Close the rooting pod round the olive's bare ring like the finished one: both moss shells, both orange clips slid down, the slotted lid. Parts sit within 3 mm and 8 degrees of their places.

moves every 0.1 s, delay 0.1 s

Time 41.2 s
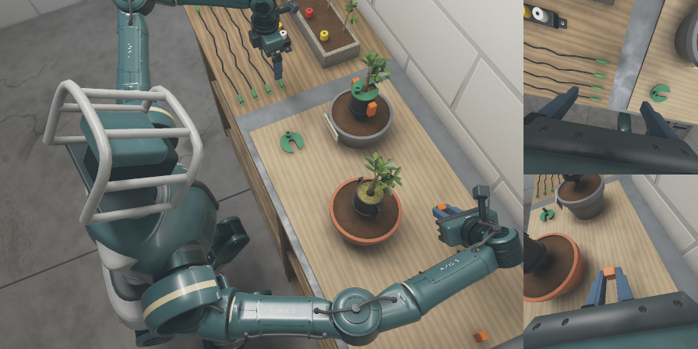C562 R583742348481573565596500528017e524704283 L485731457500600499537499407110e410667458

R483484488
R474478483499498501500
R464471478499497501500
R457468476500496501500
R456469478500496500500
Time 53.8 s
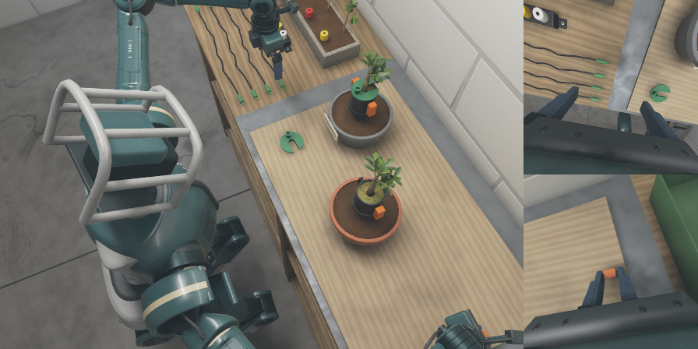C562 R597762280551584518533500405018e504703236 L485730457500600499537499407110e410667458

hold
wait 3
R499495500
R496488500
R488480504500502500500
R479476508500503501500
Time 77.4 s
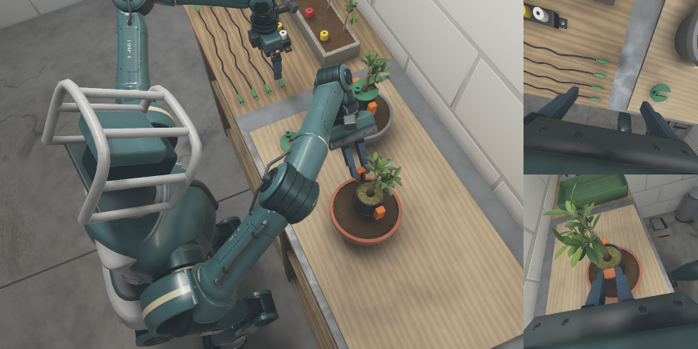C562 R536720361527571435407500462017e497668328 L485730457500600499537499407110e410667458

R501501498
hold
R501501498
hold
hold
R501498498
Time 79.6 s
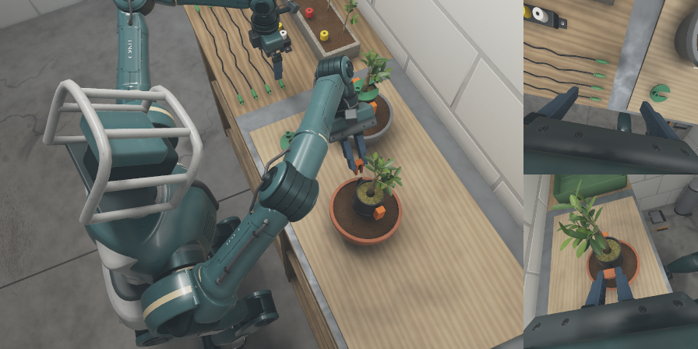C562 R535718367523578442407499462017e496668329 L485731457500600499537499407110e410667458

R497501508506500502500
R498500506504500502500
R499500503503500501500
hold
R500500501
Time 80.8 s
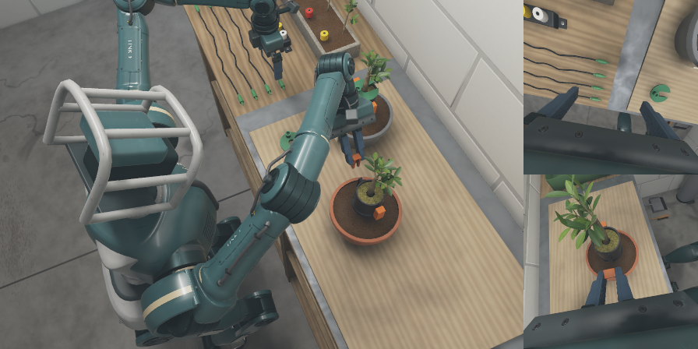C562 R534718370521582448407500462017e497668328 L485731457500600499537499407110e410667458

R502500495
R502500495
R502500495
R502501494
R502501495
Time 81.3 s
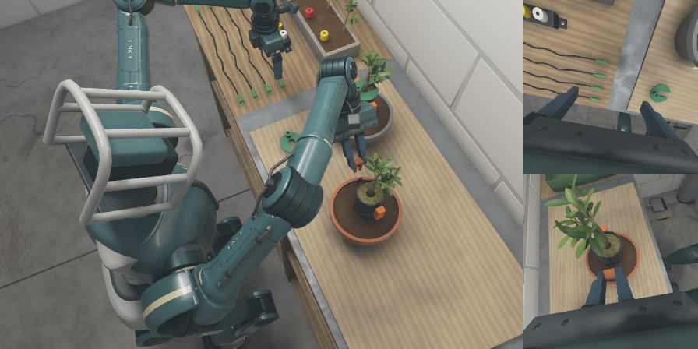C562 R535718366522582448407500462017e498667325 L485731457500600499537499407110e410667458

R503500495
R503500495
R502500495
R502500495
R502500495
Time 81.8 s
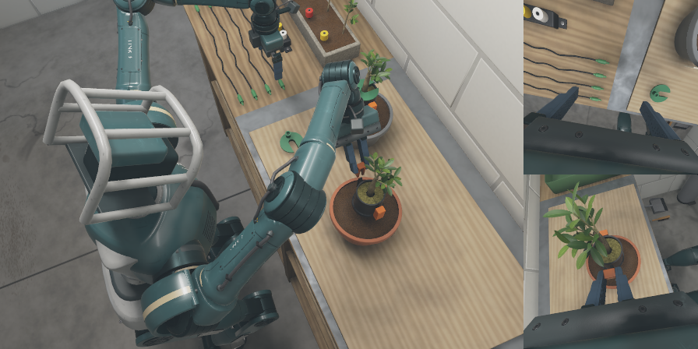C562 R536718364522582448407500462017e499666323 L485731457500600499537499407110e410667458

R502501495500499500500
R502501496
R501502497
R500504498
R500505499
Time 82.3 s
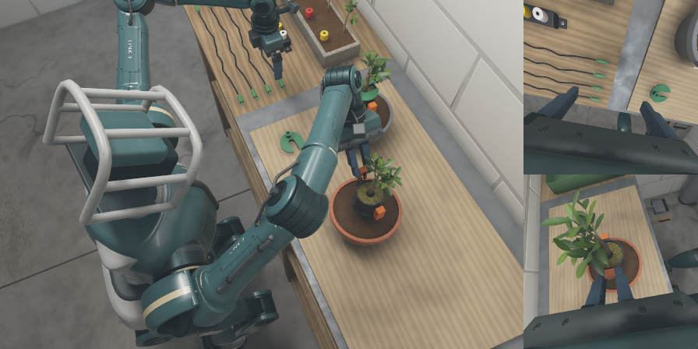C562 R537719362522582448408500461017e500665321 L485731457500600499537499407110e410667458

R500506500
R500506500
R500506500
R501507500
R501508500500501501500
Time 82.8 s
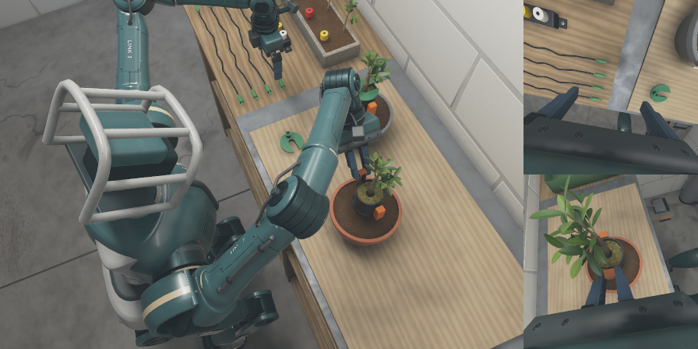C562 R537721362522582448408501461017e500666321 L485730457500600499537499407110e410667458

R501509500
R501510499
R501511499
R501511499
R501511499
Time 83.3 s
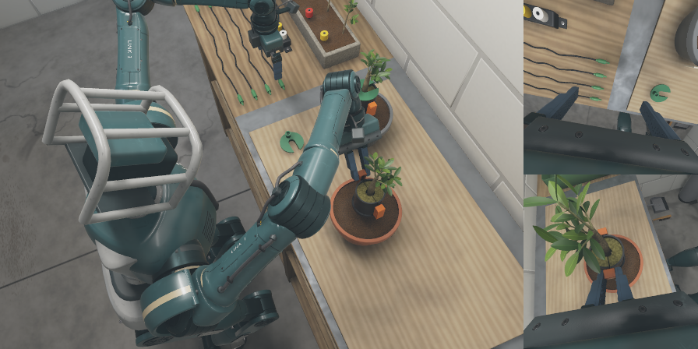C562 R537724362522582448407500462017e501667321 L485730457500600499537499407110e410667458

R501511498
R501512498
R502512499
R502512499
R501512499
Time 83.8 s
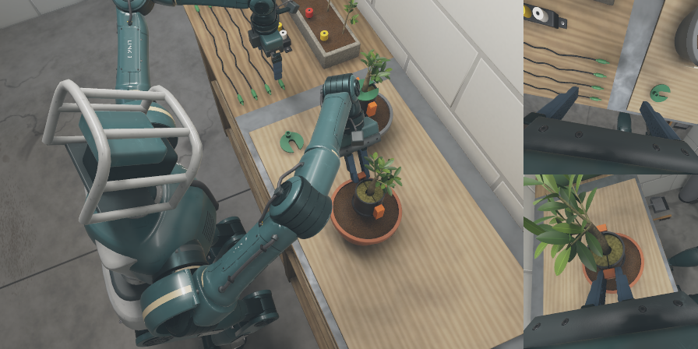C562 R537726362522582447407500462017e501668321 L485730457500600499537499407110e410667458

R501512498
R501512498
R501512499
R501512499501501501500
R501512499
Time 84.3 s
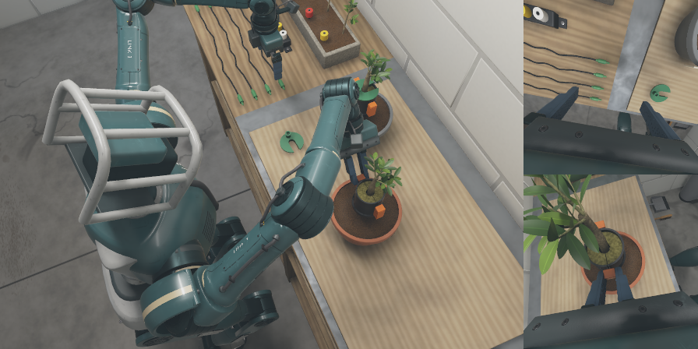C562 R537729362522582447407501462017e502669322 L485730457500600499537499407110e410667458

R501501500500500501500
hold
R501501499
R500501499
hold
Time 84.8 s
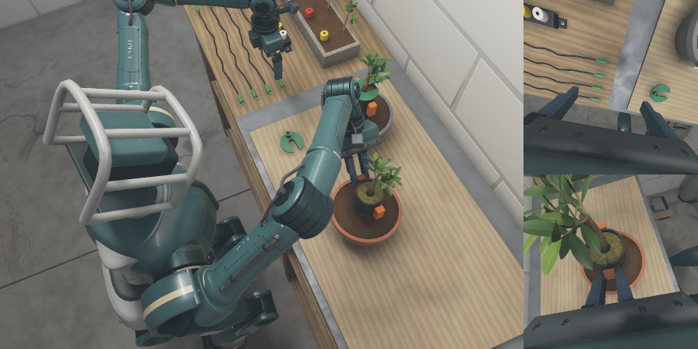C562 R537729362521582447407500463017e502669322 L485731457500600499537499407110e410667458

hold
R501501499501500500500 L495500501
L489499503
L479497505
L469495508
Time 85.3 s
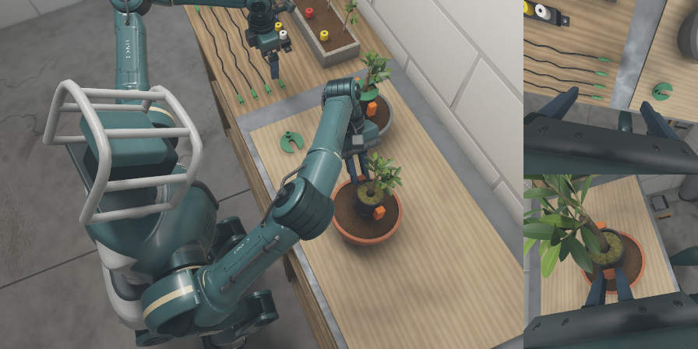C562 R537729362521583448407500463017e502669321 L482730458500600499537499407110e408668459

R500501500 L456493511
L449492512
L448493512
L450494511
L458496509e469538503
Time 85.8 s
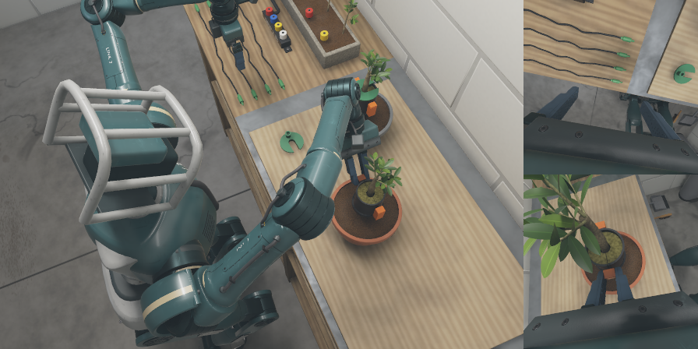C562 R537729362521583448407500463017e502669321 L458726464501600499537499407110e385681463

L467497507501500501500e475522497
L472499504e477509492
L474502501e476498487
L480508497e477487483
L487513493e483487485
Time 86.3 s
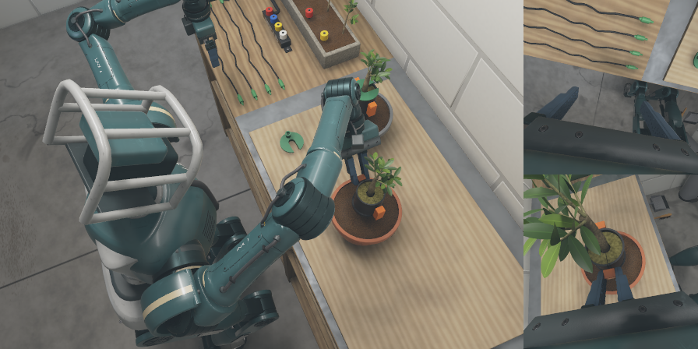C562 R537729362521583448407500463017e502669321 L441726467501600500537499407110e370693462

L495516490e491495492
L501516489e498500498
L504513490
L504511492
L502507495
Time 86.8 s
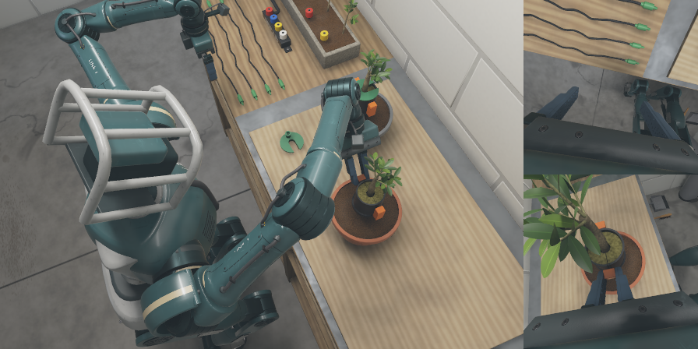C562 R537729362521583448407500463017e502669321 L440734462500600500537500407110e366690458

L501504497
hold
hold
R500501500500500500513 L502499497500497500460
L505498492501494499460
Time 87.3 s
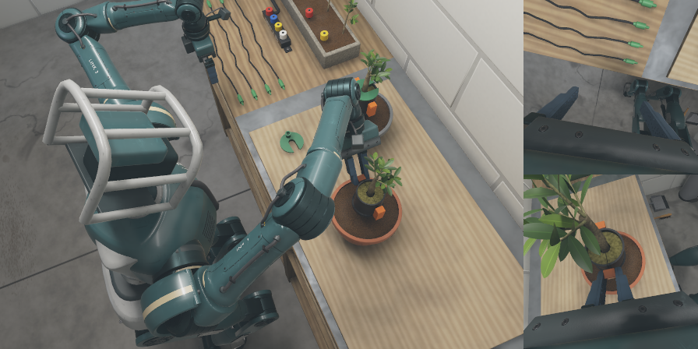C562 R537729362521583448407500463017e502669321 L440735461500600500537500407110e366690458

R499497502 L511496484502489498460
R498492505 L516495478503484498460
R496488510501500500500 L521498475501481499460e523499513
R494487513 L524500475498481499460e524482506
R493487514502500501500 L527502475496481499461e525465498
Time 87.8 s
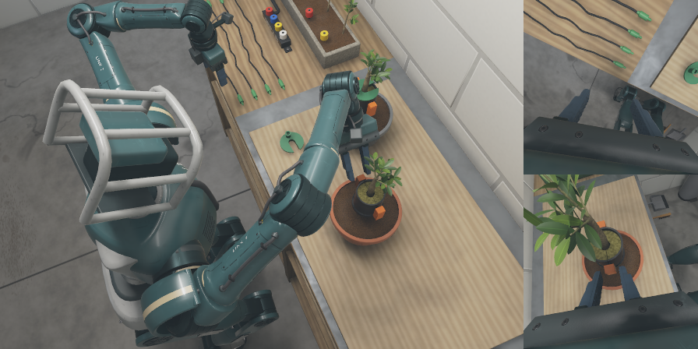C562 R536725365521583448407501463030e501668323 L448734450502600502560501420068e372690462

R493490513505499502500 L532503473493480501500
R494494513508499503500 L537505471490480502500
R495497512510500504500 L543509471488479503500
R495500511510500505500 L547513472487480504500
R496502509509500504500 L549518476486482505500
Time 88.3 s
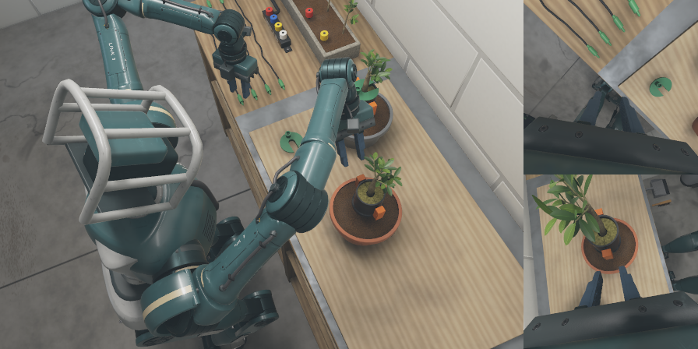C562 R533721372517590459407501462030e500667324 L466737435498599488585496448033e392670459

R497502507507501504500 L549522480486483506500e558506505
R498501505 L546523484487485506500e551523512
R499501503502500501500 L540522488488488505500e543527511
L532517491491491504500e533519505
R500500499 L524512494493493502500e524515502
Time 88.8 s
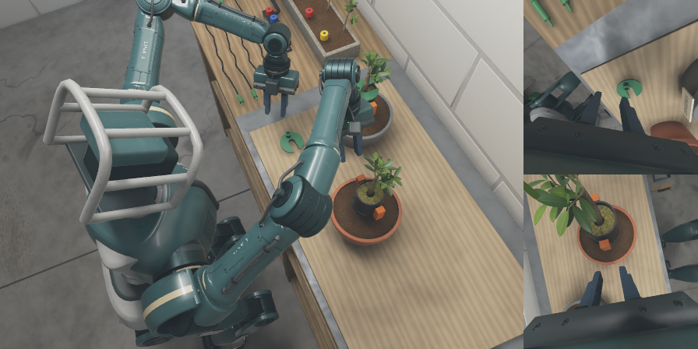C562 R532722375513594468407500463030e501668322 L489748425492593465596498473033e421673460

L517509496495496501500e516513502
L511507498497497501500e511512503
L507504499499498501500
L504502500
hold
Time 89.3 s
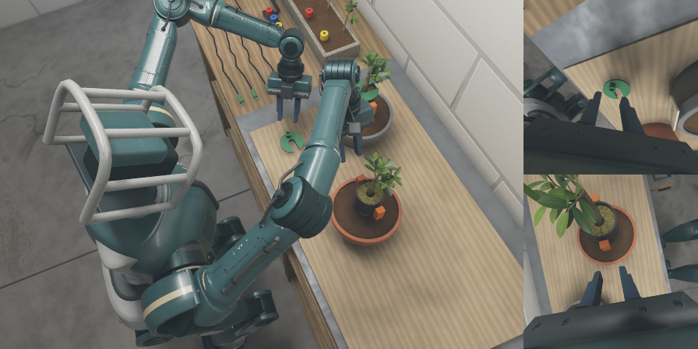C562 R532722375513594468407501463030e501668321 L496752423491591459598500479033e430679461

L500500500499500500500
L500500500
hold
hold
L500504498501499500500
L500509496
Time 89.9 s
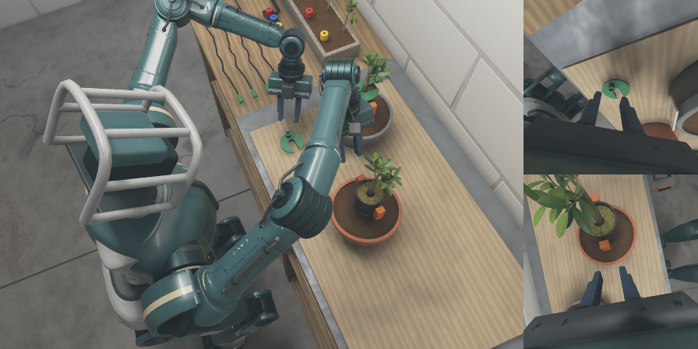C562 R532722375513594468407500463030e501668321 L496752423491590458598500479033e430679461

L500514494500499500500
L500517492500499500500
L499517492
L499516492
L499513494
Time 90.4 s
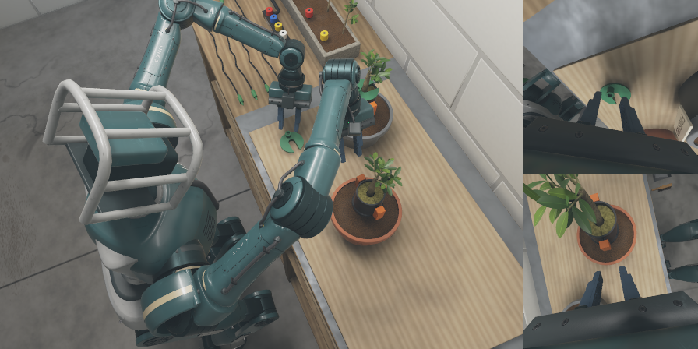C562 R532722375513594468407500463030e501668321 L496759420492591459598500481033e433681460

L499509496
L500505498
hold
L500501499
L500500499500499500467
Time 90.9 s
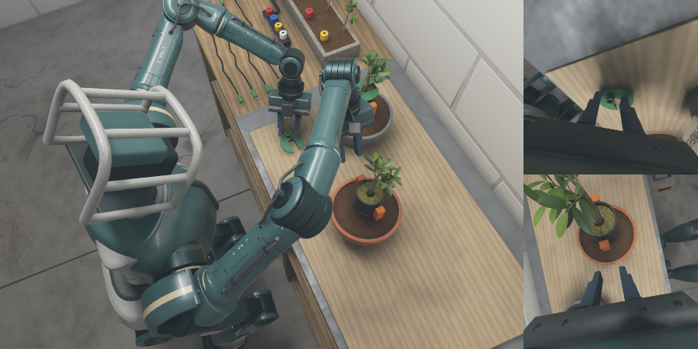C562 R532722375513594468407500463030e501668321 L496763418492591459598500481033e434682460

L500500500
L500500500500500500500
hold
L500500500
hold
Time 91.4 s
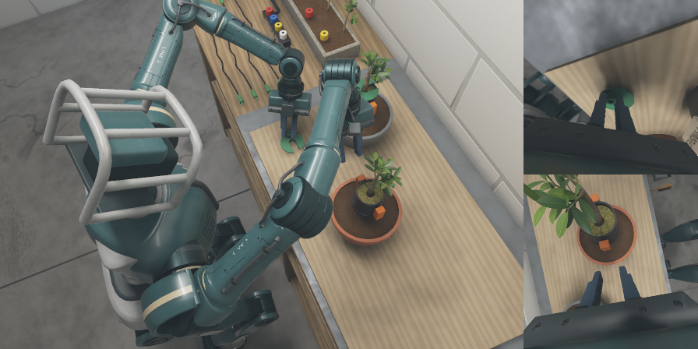C562 R532722375513594468407500463030e501668321 L496764417492591459598500481016e434682460

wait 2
L500495501
L500488501
L500481500500497499500
L500477499500493499500
L499476492499487498500
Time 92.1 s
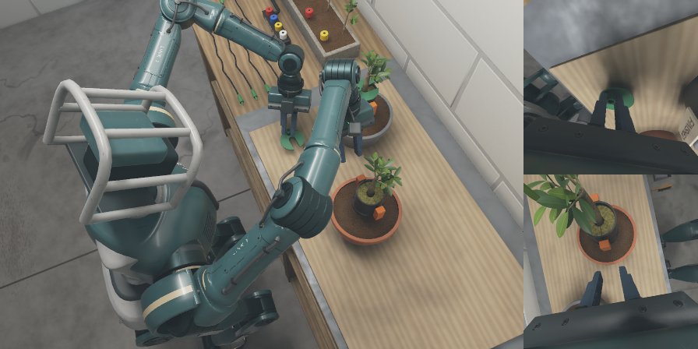C562 R532722375513594468407500463030e501668321 L496759418493591459599500483015e432680460

L499478485498480497500
L502486479498476498500e483494502
L507494476498474499500e493495499
L514503473498472500500e506493494
L519510472498471500500e516489489
